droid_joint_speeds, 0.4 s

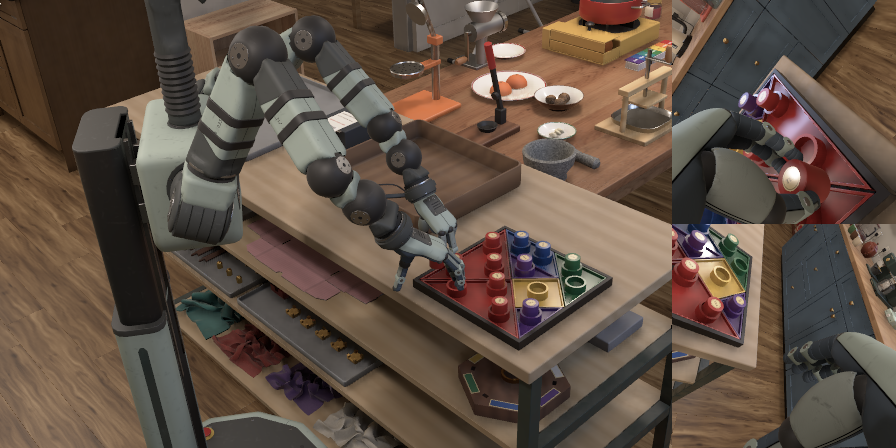R joints 157 -4 -48 126 -42 -5 -22, 436 -364 200, -1 1 -100, 100 0 -1, 81, tips 13 -10 103, 18 89 104, 3 90 105, -11 90 102. L joints 128 -13 31 90 -2 -6 -32, 503 -118 82, -1 0 -100, -55 84 0, 23, tips 13 -19 104, 20 -55 106, 5 -55 105, -8 -36 46. Torso joints 737. Base. Camera 228 -1484 1039, 5 85 -53, 99 -11 -9

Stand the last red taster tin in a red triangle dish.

[0.03, -0.04, 0.00, 0.04, 0.00, 0.01, 0.00, 0.00, 0.000, 0.000, 0.000, 0.000, 0.000, 0.000, 0.000, 0.000, 0.000, 0.000, 0.000, 0.000, 0.02, 0.02, 0.00, 0.05, -0.01, 0.03, -0.01, 0.90, 0.000, 0.000, 0.000, 0.000, 0.000, 0.000, 0.000, 0.000, 0.000, 0.000, 0.000, 0.000, 0.000, 0.070, -0.119, 0.000]
